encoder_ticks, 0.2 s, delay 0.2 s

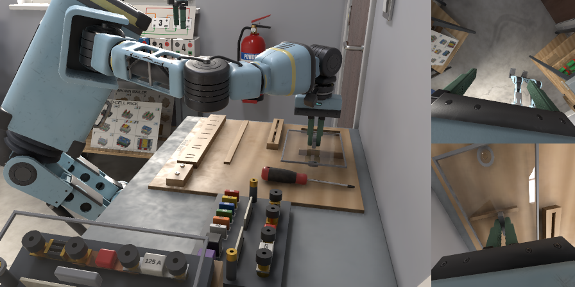R joints 108 59 -71 76 -99 95 136, 573 -469 844, 0 0 -100, -86 51 0, 9. L joints 12 119 37 112 121 -92 37, 418 369 1046, 0 0 -100, 0 -100 0, 110. Torso joints 337. Base. Camera 31 -1338 1255, 28 88 -39, 95 -30 0
3278,2716,1235,2909,925,3125,3595,9,2186,3404,2470,3326,3421,1001,2472,110,337,0,0,2048

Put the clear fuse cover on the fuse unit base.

3358,2770,1240,2934,957,3206,3570,0,2186,3404,2470,3327,3422,1002,2473,110,337,0,0,2048
